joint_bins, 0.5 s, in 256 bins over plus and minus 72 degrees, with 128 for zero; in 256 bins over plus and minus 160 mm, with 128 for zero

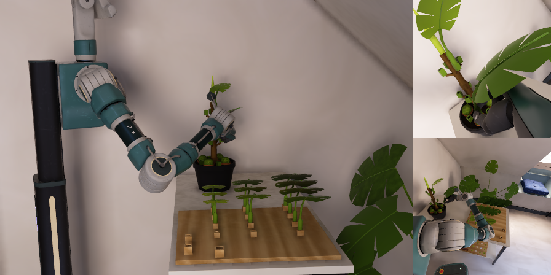R joints 23 35 -20 109 83 -62 31, 500 -25 241, -26 81 -53, 95 31 0, 0, tips 17 35 123, 18 55 126, 6 45 62, -10 43 56, -22 42 51. Torso joints 737. Base. Camera -196 -1810 594, 35 92 -19, 93 -35 -2

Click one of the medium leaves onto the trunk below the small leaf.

156 107 113 96 129 119 115 0 128 128 128 128 128 128 128 128 128 128 128 128 128 128 128 128 128 128 128
